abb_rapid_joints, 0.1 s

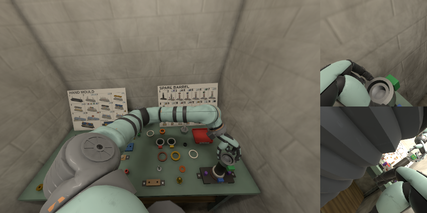R joints -48 20 -5 132 89 -59 -66, 155 -175 13, 24 27 -93, 51 78 36, 81, tips 13 -10 103, 18 89 104, 3 90 105. L joints 52 43 -47 104 106 -74 29, 420 36 177, -36 -22 -91, -55 84 1, 31, tips 13 -10 105, 13 -70 105, 5 -38 53. Torso joints 297. Base. Head 45 36. Camera 91 62 637, 53 57 -63, 70 -71 -5
T_ROB_R: MoveAbsJ [-48.0,19.8,-5.0,131.9,89.1,-59.1,-65.8], vmax, fine, tool0;
T_ROB_R: g_MoveTo 80.6;
T_ROB_R: Set_thumb [12.7,-10.4,103.3];
T_ROB_R: Set_index [17.8,89.0,104.3];
T_ROB_R: Set_middle [3.4,89.6,105.3];
T_ROB_L: MoveAbsJ [52.5,43.4,-46.8,103.8,106.3,-74.1,28.8], vmax, fine, tool0;
T_ROB_L: g_MoveTo 31.1;
T_ROB_L: Set_thumb [12.7,-10.5,104.8];
T_ROB_L: Set_index [13.0,-70.2,105.4];
T_ROB_L: Set_middle [5.2,-38.1,52.9];
Set_torso [297.0];
Set_base [0.0,0.0,0.0];
Set_head [44.9,36.0];

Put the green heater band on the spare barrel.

T_ROB_R: Set_thumb [12.6,-10.3,103.3];
T_ROB_L: MoveAbsJ [50.3,42.2,-46.1,100.4,110.1,-73.3,24.7], vmax, fine, tool0;
T_ROB_L: g_MoveTo 16.0;
T_ROB_L: Set_thumb [13.7,-23.9,103.4];
T_ROB_L: Set_index [13.9,-57.2,104.4];
T_ROB_L: Set_middle [5.2,-38.2,52.8];
Set_head [44.8,36.0];
